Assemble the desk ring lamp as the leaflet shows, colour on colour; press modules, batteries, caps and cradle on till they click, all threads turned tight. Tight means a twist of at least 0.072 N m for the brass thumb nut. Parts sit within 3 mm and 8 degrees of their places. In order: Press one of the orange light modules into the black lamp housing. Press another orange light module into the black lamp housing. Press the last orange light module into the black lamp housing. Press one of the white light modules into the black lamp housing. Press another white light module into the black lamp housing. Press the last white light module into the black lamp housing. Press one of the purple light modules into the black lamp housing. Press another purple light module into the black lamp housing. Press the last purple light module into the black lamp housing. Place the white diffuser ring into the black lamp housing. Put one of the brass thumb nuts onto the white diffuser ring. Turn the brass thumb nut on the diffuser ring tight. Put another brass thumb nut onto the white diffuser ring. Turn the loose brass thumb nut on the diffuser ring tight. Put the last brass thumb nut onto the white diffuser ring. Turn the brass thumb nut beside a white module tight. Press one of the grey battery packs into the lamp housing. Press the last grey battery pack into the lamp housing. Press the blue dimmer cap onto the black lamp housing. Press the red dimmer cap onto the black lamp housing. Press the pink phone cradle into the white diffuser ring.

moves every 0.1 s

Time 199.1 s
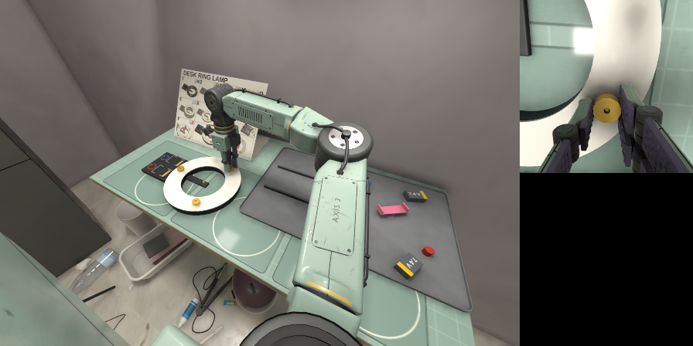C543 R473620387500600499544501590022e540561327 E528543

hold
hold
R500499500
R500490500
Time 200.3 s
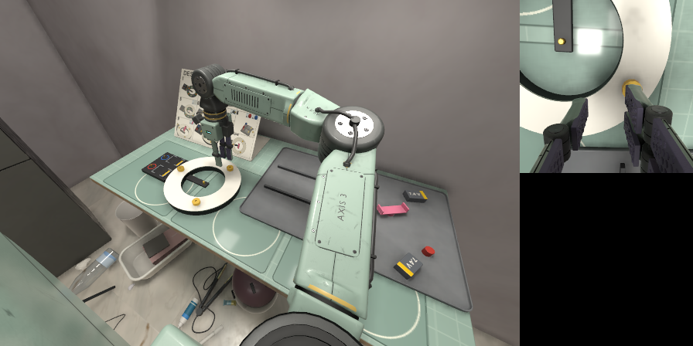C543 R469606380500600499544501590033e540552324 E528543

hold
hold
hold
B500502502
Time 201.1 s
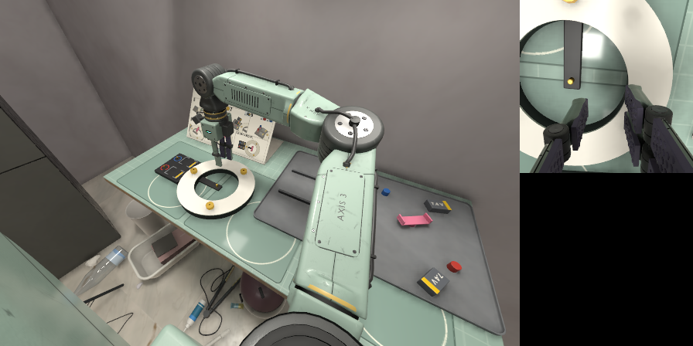C543 R469606380500600499544501590033e542552322 E528543

B506531524
B505526520
B503519514
B501508506
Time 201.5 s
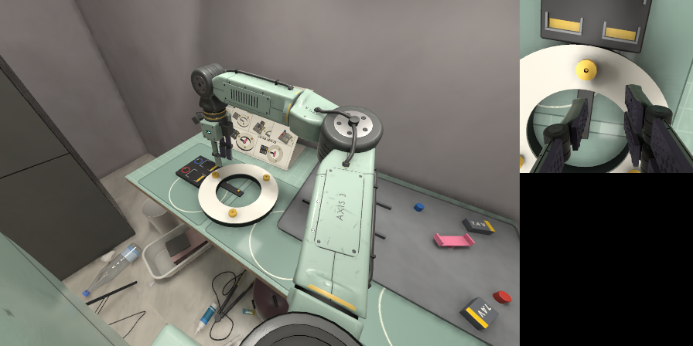C543 R469606380500600499544501590033e540552324 E528543

R501499499500500501500
hold
hold
hold
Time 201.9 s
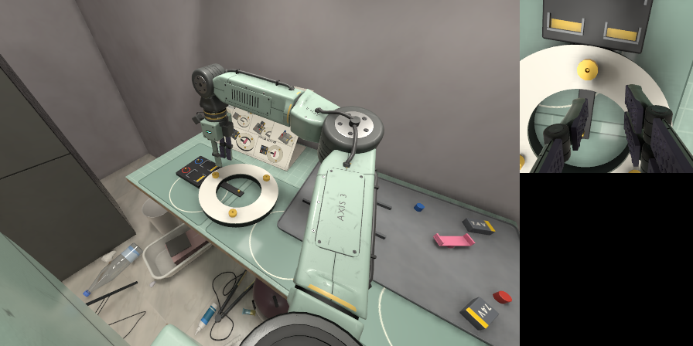C543 R469606380499600499544501590033e540552324 E528543

R500500500
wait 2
E493502
E471510
E441521
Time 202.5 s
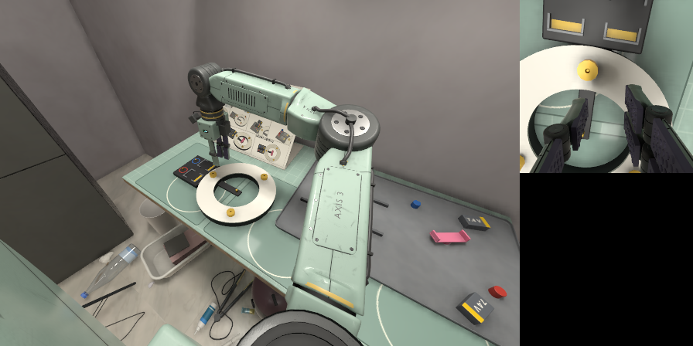C544 R464605379499600499541501591033e536552326 E526544

E416530
E411531
E428525
hold
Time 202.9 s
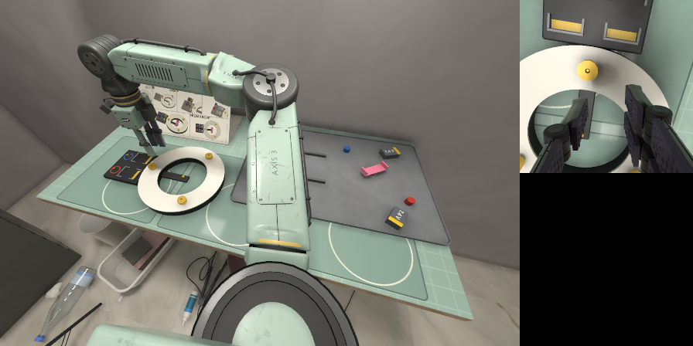C551 R415603359500600499507501600033e501549333 E507551

hold
hold
hold
hold
hold
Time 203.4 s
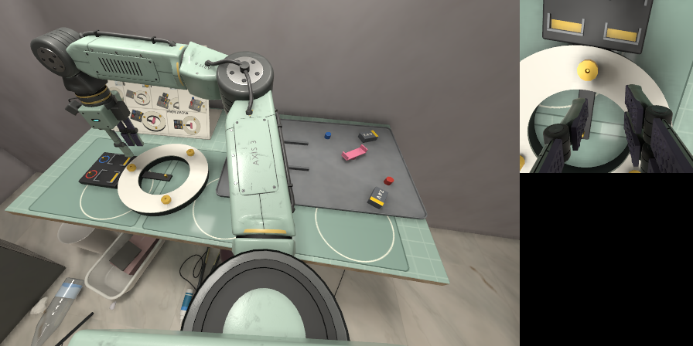C552 R406602353500600499501501600033e494549334 E503552

hold
R512500498500498500515
R526501496500496500500
R541501494500494500500
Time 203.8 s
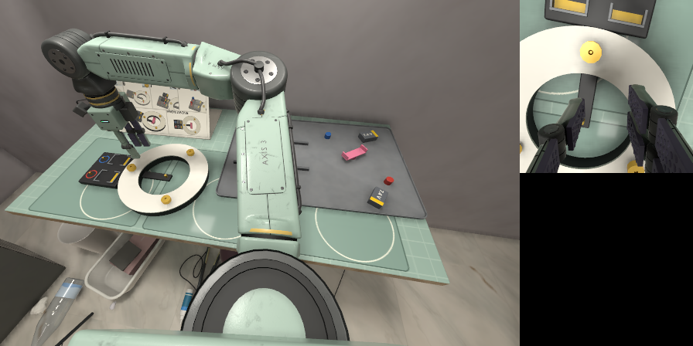C552 R414603352500600499497501600043e500549334 E503552

R551501491500493500500e552497496
R558502490500492500500e559496491
R559501490499491500500e558500488
R562502490499491499500e559504484
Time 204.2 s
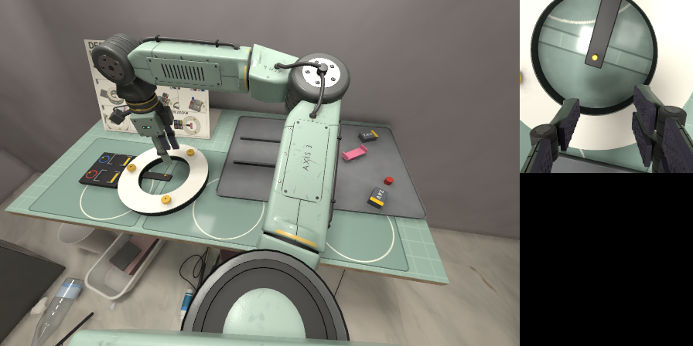C552 R439603348499600500484500599048e524548330 E503552

R562502490499491499500e558505480
R561502489499491500500e556507476
R561501489499491500500
R562501490499491499500
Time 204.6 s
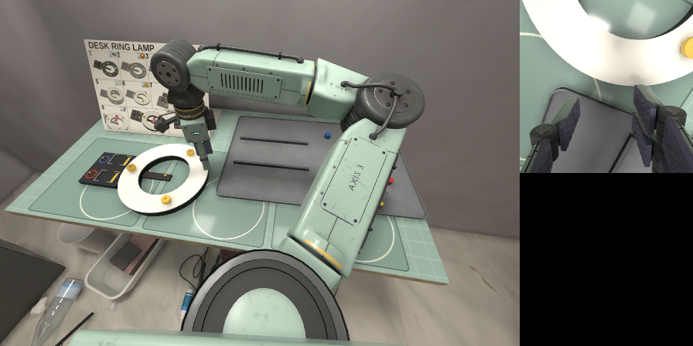C552 R465604343499600500471500596048e549551320 E503552

R561502490499491499500
R561502490500491499500e547512460
R563502490500491499500e546513455
R561502490499491499500e539514455
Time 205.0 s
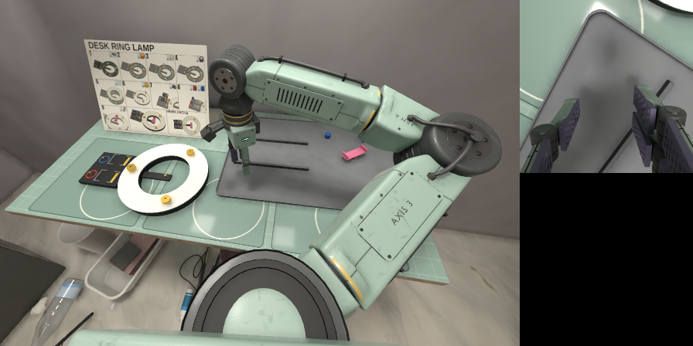C552 R491605339499600500459499591048e570557303 E503552

R562502490499490499500e536501446
R562502489499490499500e532499442
R561501489500491499500e526504444
R560502490500492500500e520500443
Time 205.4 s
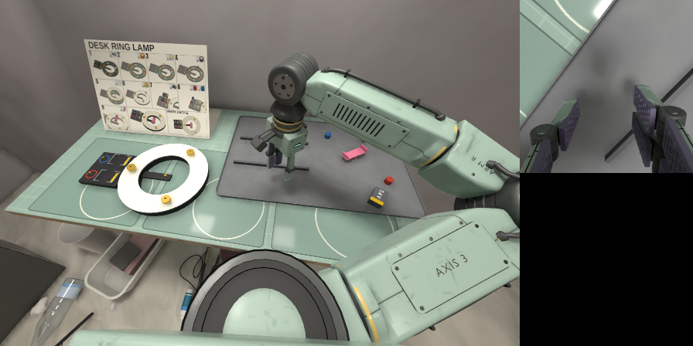C552 R518605334499600500446500584048e584560279 E503552

R562501491499491500500e516501445
R562501490499491499500e511502449
R561502490500491499500e506498451
R562502490500491499500e504500454
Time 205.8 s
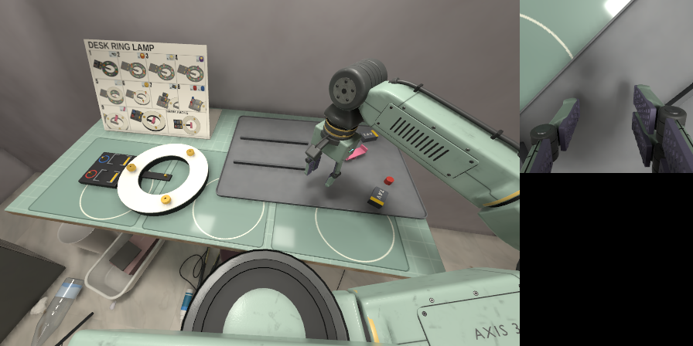C552 R545606330499600500435500576048e590560256 E503552

R562501489500491499500e502504460
R561502490500491499500e499497463
R560502490500491499500e497495469
R558503490500491499500e498503477
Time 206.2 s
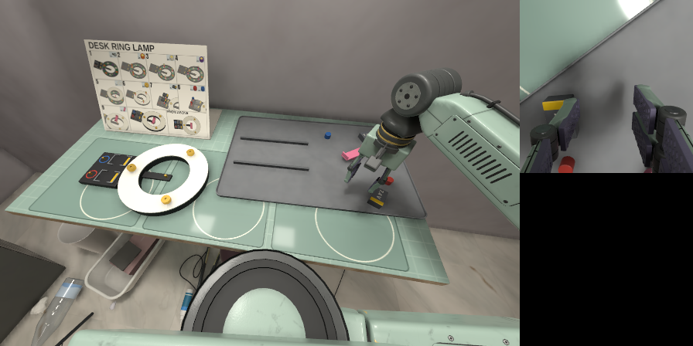C552 R571607325499600500426500567048e590560240 E503552

R551505492500492499500e500510484
R537509495500495499500e501511490
R521511497500497499500e501509495
R509508499e500504497
